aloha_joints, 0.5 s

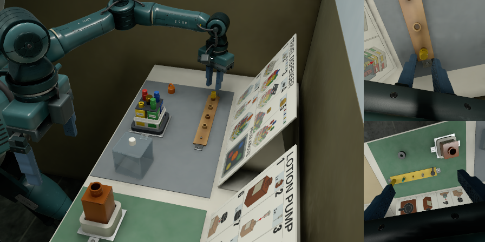R joints 155 37 -121 96 -41 99 -131, 371 -189 318, 0 0 -100, 0 100 0, 110. L joints 107 53 -113 58 -76 88 -114, 544 469 70, 0 -1 -100, -89 46 0, 27. Torso joints 261. Base. Camera 681 -582 743, -18 76 -62, 97 23 1
[1.873, 0.925, -1.976, 1.015, -1.324, 1.535, -1.996, 0.25, 2.702, 0.647, -2.116, 1.684, -0.715, 1.733, -2.285, 1.00, 0.261, 0.000, 0.000, 0.000]

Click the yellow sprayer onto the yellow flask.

[1.846, 0.927, -1.978, 1.021, -1.332, 1.503, -1.992, 0.25, 2.702, 0.646, -2.116, 1.683, -0.715, 1.733, -2.285, 1.00, 0.261, 0.000, 0.000, 0.000]
